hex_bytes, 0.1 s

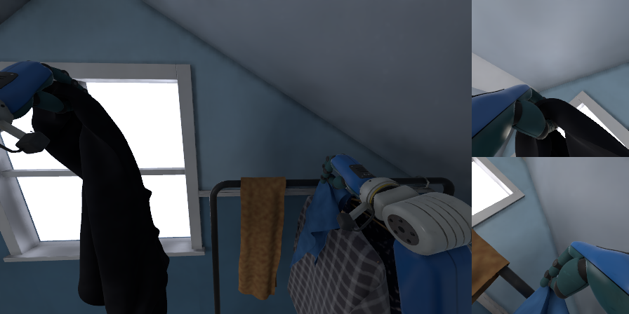R 246 164 413, -4 54 84, -3 -84 54, 0, tips 7 49 118, 19 34 119, 4 61 124. L -343 -33 368, -4 24 97, 1 97 -24, 2, tips 16 -43 122, 23 -58 127, 5 -62 125. Base. Head -3 14. Camera 1704, 0 25 97, 100 0 0

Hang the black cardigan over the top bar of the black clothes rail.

800800800800800800FFF800800800800800800800800800800800800800800800FFF80080080080080080080080080082F805802800800
